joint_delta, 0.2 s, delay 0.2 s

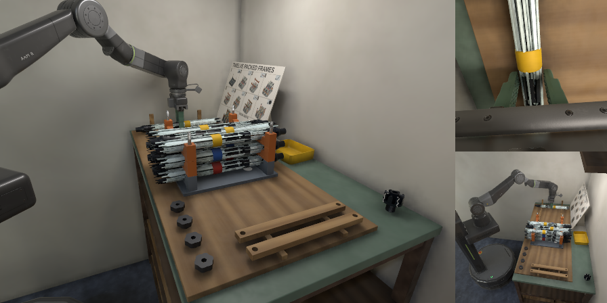R joints 6 75 33 0 72 38, 780 -147 40, 0 0 -100, -70 -71 0, 35. Torso joints 443. Base. Camera -151 -734 343, 87 34 -37, 37 -93 1

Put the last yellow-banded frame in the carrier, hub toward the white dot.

R500490500500510500465 B500500500
